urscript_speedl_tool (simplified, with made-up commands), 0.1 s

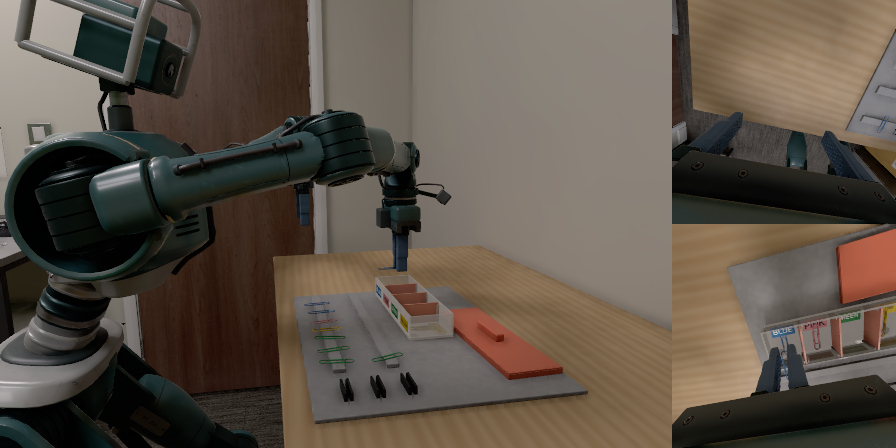R 123 228 871, 0 100 -1, 15 0 -99, 10. L -84 159 1082, 0 100 0, 16 0 -99, 110. Base. Camera 305, 0 16 99, 100 2 0

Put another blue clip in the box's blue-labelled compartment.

right: speedl(in_tool([0.006, 0.000, 0.163, 0.00, 0.00, 0.00]), a=5)
right: rq_move(236)
left: speedl(in_tool([0.000, 0.000, 0.000, 0.00, 0.00, 0.00]), a=5)
left: rq_move(0)
set_base([0.000, 0.000, 0.00])
